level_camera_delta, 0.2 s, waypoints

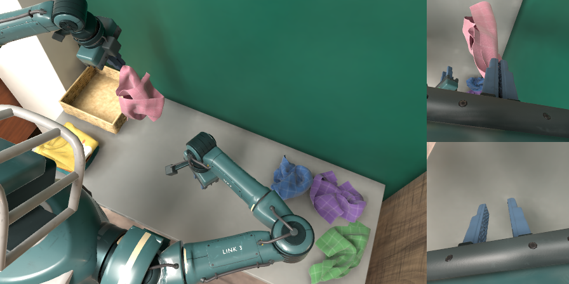R 7 972 404, 0 100 0, -55 0 84, 30. L -210 698 608, 26 95 19, 35 -28 89, 2. Base. Camera 1911, 4 88 48, 100 -5 0

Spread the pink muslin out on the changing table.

R500500500 L511500494500500500498 B500512500
